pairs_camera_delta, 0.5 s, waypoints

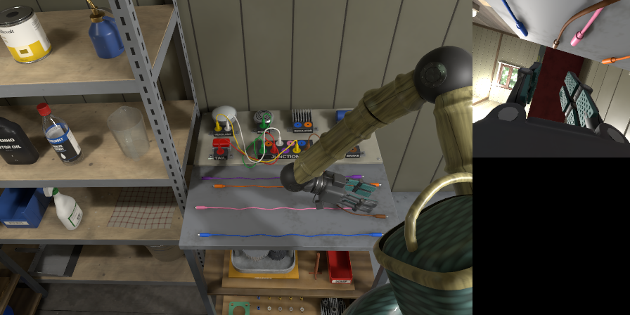R 393 121 1125, 96 27 8, 15 -73 66, 46. Base. Camera 1845, -9 -68 -73

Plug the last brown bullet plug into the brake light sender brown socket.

position x=+14 y=+27 z=+14 rotation rx=-0.3 ry=+0.2 rz=-0.4 | base forward=+0 left=+0 turn_left=+0.0
